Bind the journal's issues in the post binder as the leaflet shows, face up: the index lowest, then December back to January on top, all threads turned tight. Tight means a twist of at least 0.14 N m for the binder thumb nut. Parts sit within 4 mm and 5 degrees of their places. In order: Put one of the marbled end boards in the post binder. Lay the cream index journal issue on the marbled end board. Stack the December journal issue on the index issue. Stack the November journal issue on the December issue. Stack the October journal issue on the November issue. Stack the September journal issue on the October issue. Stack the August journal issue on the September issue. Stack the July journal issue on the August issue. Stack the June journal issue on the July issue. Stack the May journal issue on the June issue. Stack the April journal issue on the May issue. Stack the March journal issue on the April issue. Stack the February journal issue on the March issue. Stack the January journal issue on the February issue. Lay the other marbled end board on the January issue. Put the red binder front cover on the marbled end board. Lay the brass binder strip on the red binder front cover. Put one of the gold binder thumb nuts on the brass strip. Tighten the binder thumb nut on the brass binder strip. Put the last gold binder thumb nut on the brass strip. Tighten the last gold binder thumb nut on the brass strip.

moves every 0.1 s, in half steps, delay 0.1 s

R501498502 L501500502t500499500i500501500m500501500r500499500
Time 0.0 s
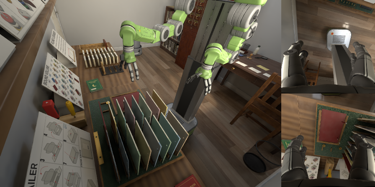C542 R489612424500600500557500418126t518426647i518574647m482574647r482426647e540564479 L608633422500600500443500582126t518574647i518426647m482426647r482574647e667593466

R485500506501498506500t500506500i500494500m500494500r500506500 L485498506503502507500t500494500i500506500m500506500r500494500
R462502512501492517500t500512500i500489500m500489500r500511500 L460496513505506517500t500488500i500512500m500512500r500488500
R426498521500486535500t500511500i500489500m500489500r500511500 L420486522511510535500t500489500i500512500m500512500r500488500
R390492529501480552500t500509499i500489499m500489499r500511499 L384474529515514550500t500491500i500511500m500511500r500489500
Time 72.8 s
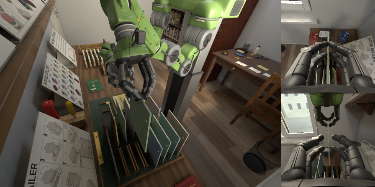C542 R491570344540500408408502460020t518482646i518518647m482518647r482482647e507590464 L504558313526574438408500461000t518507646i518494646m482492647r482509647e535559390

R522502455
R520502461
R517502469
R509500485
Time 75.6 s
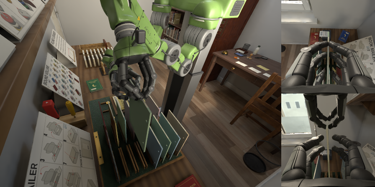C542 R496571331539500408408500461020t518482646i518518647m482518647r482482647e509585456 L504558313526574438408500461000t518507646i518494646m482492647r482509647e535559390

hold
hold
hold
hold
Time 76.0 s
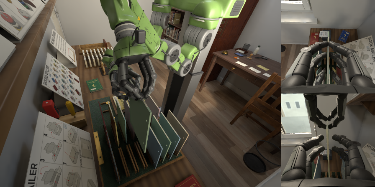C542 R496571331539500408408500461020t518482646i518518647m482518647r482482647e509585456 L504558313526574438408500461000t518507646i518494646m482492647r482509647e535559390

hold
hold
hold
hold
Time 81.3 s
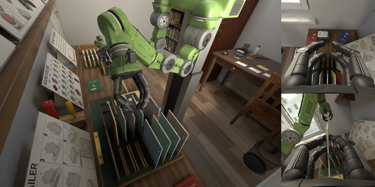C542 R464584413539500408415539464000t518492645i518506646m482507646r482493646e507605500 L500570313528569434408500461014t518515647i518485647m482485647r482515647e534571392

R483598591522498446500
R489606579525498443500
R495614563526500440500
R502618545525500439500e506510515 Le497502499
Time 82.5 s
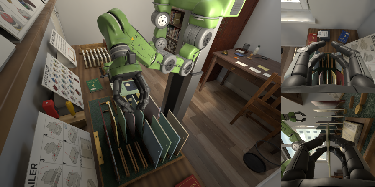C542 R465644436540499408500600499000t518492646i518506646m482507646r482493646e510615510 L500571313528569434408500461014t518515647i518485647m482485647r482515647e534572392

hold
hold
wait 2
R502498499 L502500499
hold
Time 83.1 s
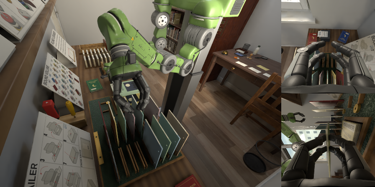C542 R465644436539500408500600500000t518492646i518506646m482507646r482493646e510615509 L500571313528569434408500461014t518515647i518485647m482485647r482515647e534572392

hold
hold
R506494489501498497500e500512496
R512492473503496497500e500512491
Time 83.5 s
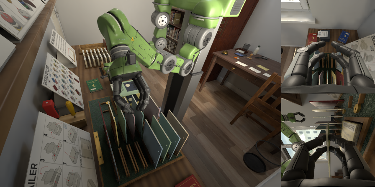C542 R465644436539500408500600500000t518492646i518506646m482507646r482493646e510615509 L500571313528569434408500461014t518515647i518485647m482485647r482515647e534572391

R517496460e502508486
R520500456e502502484
R515510469499500498500e500502489
R508514488
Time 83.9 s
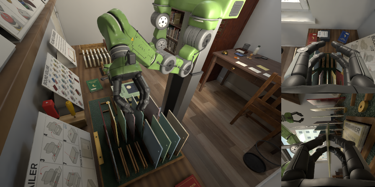C542 R468643428541501409501600502000t518492646i518506646m482507646r482493646e511617507 L500571313528569434408500461014t518515647i518485647m482485647r482515647e533572391

R504516498500500500500
R503520501503500503500
R503530501511500504500t500523486i500468479m500467479r500533478
R502540499518500507500
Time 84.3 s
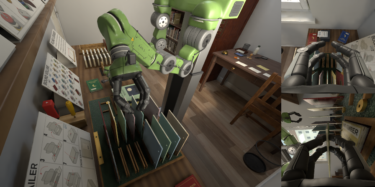C542 R469647426542502409501600502000t518492646i518506646m482507646r482493646e511617506 L500571313528569434408500461014t518515647i518485647m482485647r482515647e533572391

R504538498518500507500
R504532498517500508500
R504518498
R504506498
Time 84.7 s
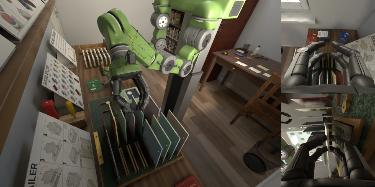C542 R469655426541514410496599514000t518492645i518507646m482508646r482493645e511618506 L500571313528569434408500461014t518515647i518485647m482485647r482515647e533572391

Ri500467478m500466478
hold
R503498501500500500500
hold
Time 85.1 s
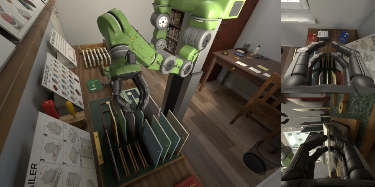C542 R469656426541516410495599515000t518493645i518507646m482508646r482493645e511618506 L500571313528569434408500461014t518515647i518485647m482485647r482515647e533572391

hold
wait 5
Rt501521487i500468479m500467478r500530481
Rt500511495i500483492m500483492r500516493
R502498499t499500500i500499500m500500501r500501500
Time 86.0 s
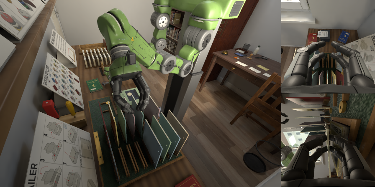C542 R469656426541516410495599516000t518492645i518507646m482508646r482493645e511618506 L500571313528569434408500461014t518515647i518485647m482485647r482515647e533572391

Rt500499500i500501500m500501500r500499500
Rt500499500i500501500m500501500r500499500
Rt500499499i500502499m500501499r500498499
Rt500498499i500503499m500502499r500497499
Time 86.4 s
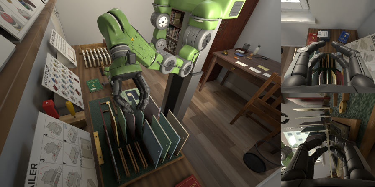C542 R469656426541516410495599515003t518490646i518509647m482511647r482492646e511618506 L500571313528569434408500461014t518515647i518485647m482485647r482515647e533572391

Rt500497500r500497500
Rt500498500i500502500
R503500501t500501500
R503500501m500501500
R503498501i500502501
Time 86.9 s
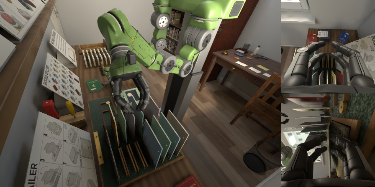C542 R469656426541516410495599515007t518488645i518511646m482512646r482489646e511618506 L500571313528569434408500461014t518515647i518485647m482485647r482515647e533572391

R503496501m500502500
R501494502
R500492504
R497494512
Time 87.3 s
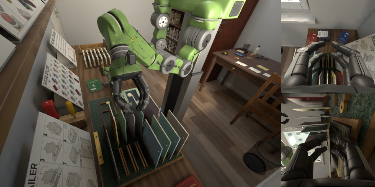C542 R469656426541516410495599516008t518489645i518513647m482514646r482489646e511618506 L500571313528569434408500461014t518515647i518485647m482485647r482515647e533572391

R493496523m500499500
R490498531i500499499
R487498536
R490486531
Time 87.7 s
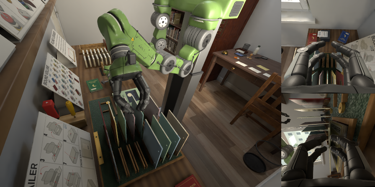C542 R467655431541516410495599516008t518489645i518513647m482514646r482489646e511617507 L500571313528569434408500461014t518515647i518485647m482485647r482515647e533572391

R494466522499500503500t500499501i500502500m500501500r500498500
R504446514488500512500t500498501r500497500
R515432509473500523500t500497501m500502500
R527428501463498534500r500498501
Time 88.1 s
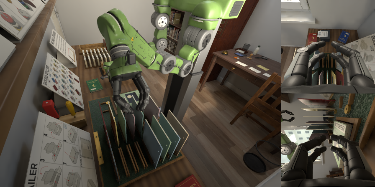C542 R466647435540513409490599510010t518488646i518514646m482514646r482487646e512616509 L500571313528569434408500461014t518515647i518485647m482485647r482515647e533572391

R534430494459498540500
R545442482461498546500t501499500
R554456474468498551500
R562466466471498554500
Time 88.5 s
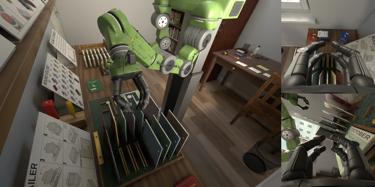C542 R474634432539501408460590484013t518486646i518515646m482515646r482485647e521617511 L500571313528569434408500461014t518515647i518485647m482485647r482515647e533572391

R564470463474498555500
R567476459474500555500
R569482452474500555500
R572488440476500554500
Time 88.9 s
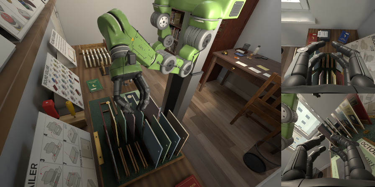C542 R487628424539500408429563470013t519486646i518515646m482515646r482485647e532619512 L500571313528569434408500461014t518515647i518485647m482485647r482515647e533572391

R575494428476500554500
R577500418476500554500
R578506413477500552500
R570506417480500544500
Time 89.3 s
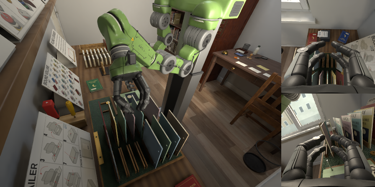C542 R502627408539500408411525462013t519486646i518515646m482515646r482485647e538622514 L500571313528569434408500461014t518515647i518485647m482485647r482515647e533572391

R558506429485500535500
R545504439491500524500
R534502448495500513500
R524500455
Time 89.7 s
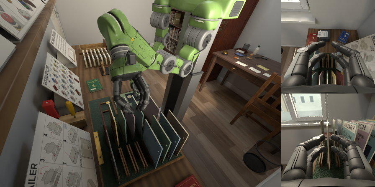C542 R514628393540500408408501460013t519486646i518515646m482515646r482485647e537623511 L500571313528569434408500461014t518515647i518485647m482485647r482515647e533572391

R517500464
R511498475
hold
hold
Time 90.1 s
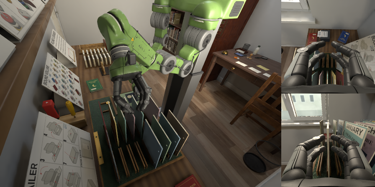C542 R517628385540500408408499460013t519486646i518515646m482515646r482485647e536624507 L500571313528570434408500461014t518515647i518485647m482485647r482515647e533572391

R502500504
Rt500499501r500501500
Rt500504501i500495500m500496500r500505500
hold
Rt500506500i500495500m500495500r500505500
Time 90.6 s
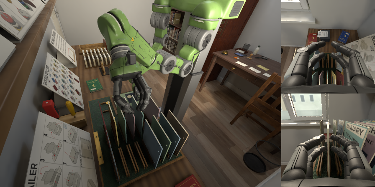C542 R517629385540500408408500460010t519487647i518513647m482514646r482488647e535624507 L500571313528570434408500461014t518515647i518485647m482485647r482515647e533572391

Rt500506500i500495500m500495500r500505500
Rt500506500i500495500m500495500r500505500
Rt500501500i500499500m500495500r500503500
Rt500507496i500490495m500491496r500510495
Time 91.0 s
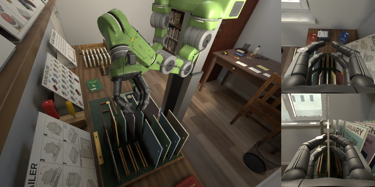C542 R517629385539500408408500461002t519492648i518510648m482510647r482491648e535624507 L500571313528570434408500461014t518515647i518485647m482485647r482515647e533572391

Rt500516491i500476487m500478488r500523487
Rt500525485i500466478m500467478r500534477
Rt500525485i500465477m500466477r500534476
Rr500534477
Rm500467478
hold
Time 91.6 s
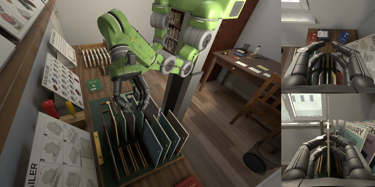C542 R517629385539500408408500461000t519494646i518508646m482508646r482493646e535624507 L500571313528570434408500461014t518515647i518485647m482485647r482515647e533572391

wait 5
R499484507
R496464515
R484446538500496500500
R467442565500488500500
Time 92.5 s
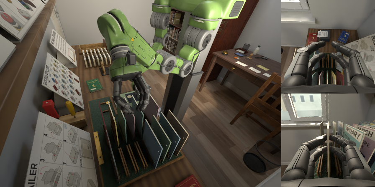C542 R516624387540500408408500460000t519494646i518508646m482508646r482493646e536623508 L500571313528570434408500461014t518515647i518485647m482485647r482515647e533572391

R449456588498480501500 L508510508
R434478603497472499500 L518530512
R427492611499474498500 L535558515
R426496614 L551580517
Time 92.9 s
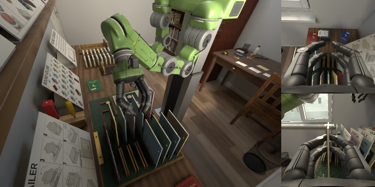C542 R505617406553500415415500447000t519494646i518508646m482508646r482493646e533621509 L503575314528569434408500461014t518515647i518485647m482485647r482515647e535575392

R427496613 L562598521
R430496614 L567604523
R430500609502498495500 L562600523
R430504599507500486500 L549588518
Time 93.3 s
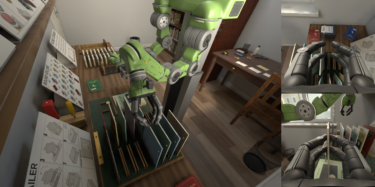C542 R490617430555500417417500445000t519494646i518508646m482508646r482493646e528620510 L515596318528569433408499461014t518515647i518485647m482485647r482515647e546593399

R440512568516504471500 L531572510
R458520529526506456500e477488503 L516560506
R471526504531506447500e485490500 L508550503
R475526498532508444500e487494499 L504542500
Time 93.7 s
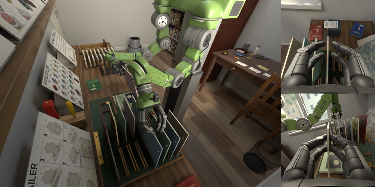C542 R479620441553499415419528449000t519494646i518508646m482508646r482493646e522618512 L521611320528569434408500461014t518515647i518485647m482485647r482515647e555604404

R477528497534510443500e489498500 L503528501
R477532497534508443500e488496499 L501512502
R479536496531508442500e486496498
R478540494530508443500
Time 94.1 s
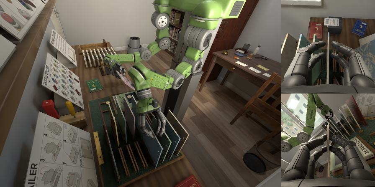C542 R473627440547499412437569465000t519494646i518508646m482508646r482493646e519617511 L521616319528569434408500461014t518515647i518485647m482485647r482515647e556607405

R479544492530508443500
R478546490529506441500
R480546489527506442500
R483544490525506447500
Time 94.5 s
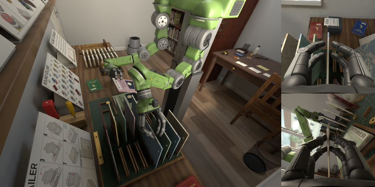C542 R468636438543499410471595485000t519493646i518508646m482508646r482493646e515616511 L521616319528569434408500461014t518515647i518485647m482485647r482515647e556607405

R486536493521506458500 L503498503
R491524495516504471500
R495512498510502483500
hold
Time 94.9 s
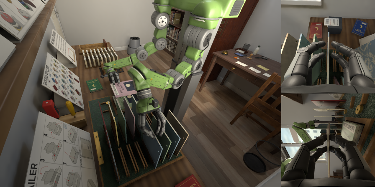C542 R465643436540500408498600499000t519493646i518508646m482508646r482493646e511616510 L521616320528569434408500461014t518515647i518485647m482485647r482515647e556607405

hold
R504498498 Lt500499500m500501500r500499500
R509496485 Lt500495500i500505500m500505500r500495500
R517492469
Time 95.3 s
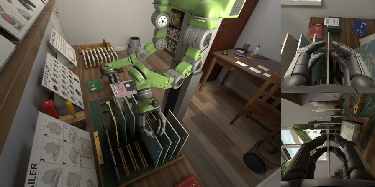C542 R465644435540500408500600500000t519493646i518508646m482508646r482493646e510616509 L521616320528569434408500461013t518515647i518485647m482485647r482515647e556607405

R519494459 Lt500495500i500505500m500506500r500494500
R519502459499500498500 Lt500495500i500505500m500506500r500494500
R513508475 Lt500495500i500505500m500506500r500494500
R505514491 Lt500495500i500505500m500501500r500499500
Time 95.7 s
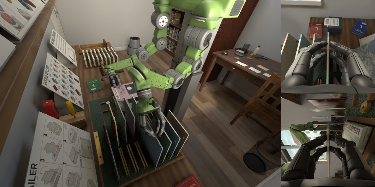C542 R468644427540500408500600500000t519493646i518508646m482508646r482493646e512616507 L521616320528569434408500461001t518508647i518491647m482491647r482509647e556607405

R502516499501500502500 Lt500497498i500504498m500506497r500494497
R503520501503500503500 Lt500490494i500515492m500518491r500482491
R503526501511500504500 Lt500496497i500507496m500510495r500490495
R502534499518500507500 Lt500499499i500503498m500506497r500494497
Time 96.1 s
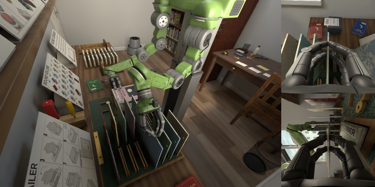C542 R469648426540502408499600502000t519493646i518508646m482508646r482493646e512617506 L521616320528569434408500461000t518505646i518494646m482492647r482508647e556607405

R502532499518500507500 Li500502499
R502524499514500507500 Lm500506498
R503514501 Lr500494498
R503504501503500501500
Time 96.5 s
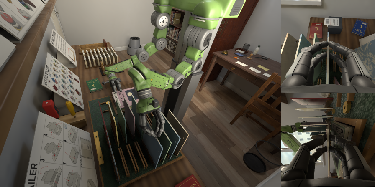C542 R469654426540514409494599513000t519493646i518508646m482508646r482493646e512617506 L521616320528569434408500461000t518507646i518493646m482491647r482508647e556607405

hold
hold
R501496502t500519490i500473485m500474485r500526485 L501482502
Rt500507497i500490496m500490496r500509496 L501466502
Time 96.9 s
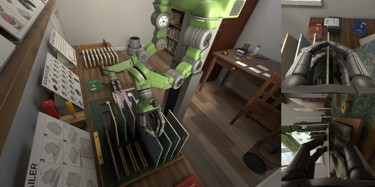C542 R469655426540515409494599514000t519493646i518508646m482508646r482493646e512617506 L521616320528570434408500461000t518507646i518493646m482491647r482509647e556607405

R501494502500500500500t500499500i500501500m500501500r500499500 L501454502
R501494502t500499500i500501500m500501500 L503448501
R502492504t500499500i500502500m500501500r500499500 L505438502
R501494506t500498499i500502499m500502499r500499499 L510432507
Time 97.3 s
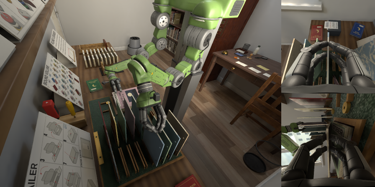C542 R469654426540515409494599514003t519491647i518510647m482510646r482491647e512617506 L521606319528569434408500461000t518507646i518493646m482491647r482509647e555603404

R496496517t500494499i500505499m500505499r500494499 L517428510
R491498528t500491500i500509500m500509500r500491500 L525432513
R487498534i500507500m500510500 L523444512e497482493
R487494534m500506501 L517462510e492494492
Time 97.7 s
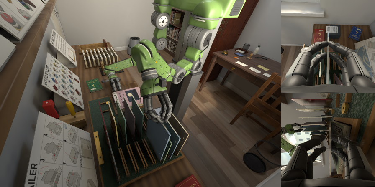C542 R467654430540515409494599514017t519484646i518517646m482517646r482485646e512617507 L525592321528569434408500461000t518507646i518493646m482491647r482509647e554596403

R490476526497500503500m500501500 L509480505
R496454517492500508500i500499500m500498500
R506430508479498518500
R514414498465496531500m500498500
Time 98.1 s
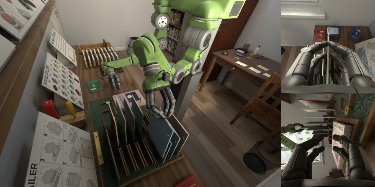C542 R465647435539513409490599510021t519482647i518519646m482519646r482482647e512616509 L526589322528569434408500461000t518507646i518493646m482491647r482509647e553595402

R524404481459496542500
R533404461461496550500
R545406443465498555500 L503498501
R552410429469498558500
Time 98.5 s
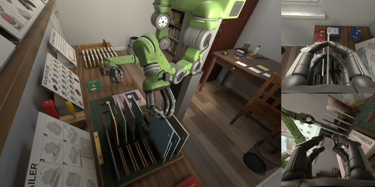C542 R471627429539502408459590484020t519482647i518518646m482518646r482482647e518616510 L526589322528569434408500461000t518507646i518493646m482491647r482509647e553595402

R554412424471498559500
R554414424474500560500
R556418419473500558500
R557426411474500555500
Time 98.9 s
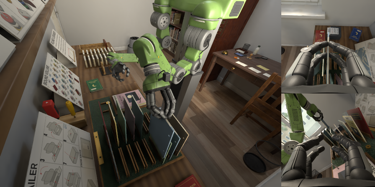C542 R482609413539501408427560469020t519482647i518518646m482518646r482482647e524615507 L526589322528569434408500461000t518507646i518493646m482491647r482509647e553595402

R559444402478500549500
R561464395481502541500
R562484387486502532500
R561500386490502526500
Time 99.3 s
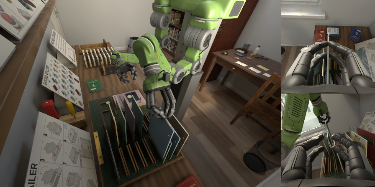C542 R494599391539500408412528462020t519482647i518518646m482518646r482482647e524615501 L526589322528569434408500461000t518507646i518493646m482491647r482509647e553595402

R558508385490502522500
R558510385490502522500
R557510387492502521500
R554510393493502518500
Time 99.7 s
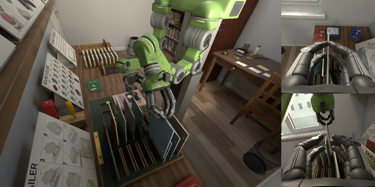C542 R506600367539500408409510461020t519482647i518518646m482518646r482482647e523614490 L526589322528569434408500461000t518507646i518493646m482491647r482509647e553595402

R545506413495500513500
R535504430498500510500
R529502441498502505500
R525502447
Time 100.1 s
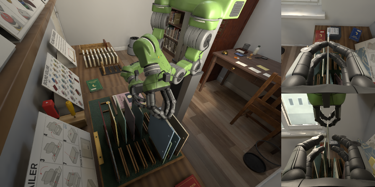C542 R514601348540500408408500460020t519482647i518518646m482518646r482482647e522611477 L526589321528569434408500461000t518507646i518493646m482491647r482509647e553595402

R522502455
R517500464
R509500481
hold
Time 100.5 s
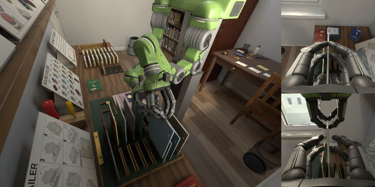C542 R518601339539500408408500461020t519482647i518518646m482518646r482482647e523608469 L526589321528569434408500461000t518507646i518493646m482491647r482509647e553595402

hold
R502498504
hold
hold
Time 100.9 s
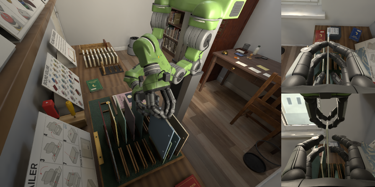C542 R518602339539500408408500461020t519482647i518518646m482518646r482482647e523607469 L526589322528569434408500461000t518507646i518493646m482491647r482509647e553595402

hold
hold
hold
hold
